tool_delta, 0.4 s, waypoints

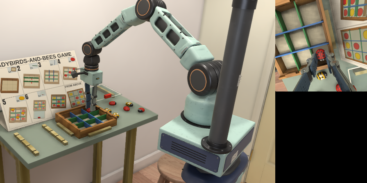R -171 679 1413, 0 100 0, -69 0 73, 25. Camera 731, 3 38 92, 100 -8 0

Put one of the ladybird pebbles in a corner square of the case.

R500500510500500500495
